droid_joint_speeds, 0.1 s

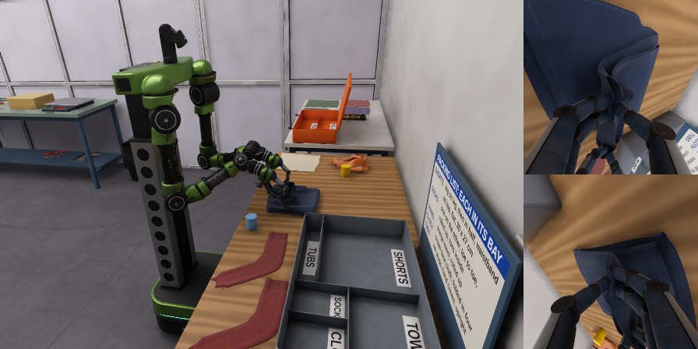R joints -32 -8 124 -46 -59 -127, 522 -64 91, 54 5 -84, -81 27 -52, 0, tips 0 -8 146, 12 10 147, -12 6 146. L joints -25 -10 127 -21 -48 -150, 523 54 91, 51 -19 -84, 86 0 51, 0, tips 0 11 144, 12 -7 145, -12 -4 146. Torso joints 557. Base. Camera 774 -1437 849, -22 88 -42, 97 22 -5

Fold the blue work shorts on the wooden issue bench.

[-0.16, -0.29, -0.18, -0.63, 0.39, 0.63, 1.00, 0.000, 0.000, 0.000, 0.000, 0.000, 0.000, 0.000, 0.000, 0.000, -0.15, -0.30, -0.17, -0.73, 0.58, 0.68, 1.00, 0.000, 0.000, 0.000, 0.000, 0.000, 0.000, 0.000, 0.000, 0.000, 0.000, 0.000, 0.000, 0.00]
